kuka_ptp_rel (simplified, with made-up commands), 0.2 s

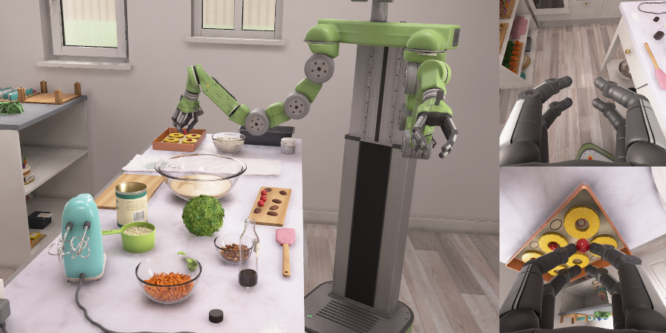R joints 63 27 24 80 107 147 59, 292 -719 999, -5 -37 -93, 99 -14 0, 16, tips 18 -15 146, 18 17 147, -18 10 145, -18 -10 145. L joints 26 -26 84 95 127 138 -143, 475 384 1156, 64 30 -71, 43 -90 0, 31, tips 18 24 147, 18 -23 147, -18 -24 147, -18 23 147. Torso joints 702. Base. Camera 1854 785 1519, -77 -56 -30, -60 80 3

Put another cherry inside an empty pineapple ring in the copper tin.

R: PTP_REL {A1 -0.21, A2 -0.41, A3 -3.18, A4 1.46, A5 3.43, A6 -4.56, A7 4.11}
R: GRIP(1.2)
L: GRIP(30.9)
